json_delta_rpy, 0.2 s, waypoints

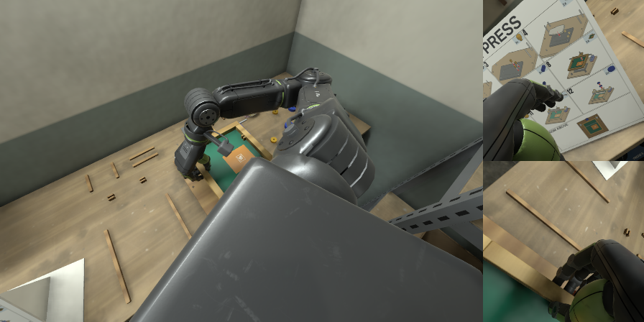R 302 -217 906, -6 -25 -97, 33 91 -26, 15, tips 15 30 124, 24 60 125, 4 60 125, -13 59 121, -28 58 109. L 331 357 969, -1 -1 -100, -91 42 0, 96, tips 15 12 123, 21 -106 124, 4 -106 125, -13 -107 122, -28 -104 102. Base. Head -57 57. Camera 59 -58 1383, 29 -45 -84, -84 -54 0

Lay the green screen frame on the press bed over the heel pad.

{"right": {"position": {"x": -0.2, "y": 0.0, "z": -13.9}, "rotation": {"roll": 0.6, "pitch": 0.4, "yaw": -0.4}, "grip": 0.00, "thumb": {"thumb_x": 3.2, "thumb_y": 37.1, "thumb_z": -18.0}, "index": {"index_x": -3.1, "index_y": -19.2, "index_z": -8.0}, "middle": {"middle_x": 1.1, "middle_y": -7.4, "middle_z": -3.6}, "ring": {"ring_x": 0.5, "ring_y": -4.8, "ring_z": -1.6}, "little": {"little_x": 0.1, "little_y": 0.8, "little_z": 0.0}}, "left": {"position": {"x": -0.1, "y": -0.1, "z": 0.1}, "rotation": {"roll": -0.2, "pitch": 0.2, "yaw": 0.0}}, "base": {"forward": 0.3, "left": 0.1, "turn_left": 0.0}, "head": {"pan": 0.0, "tilt": -0.1}}
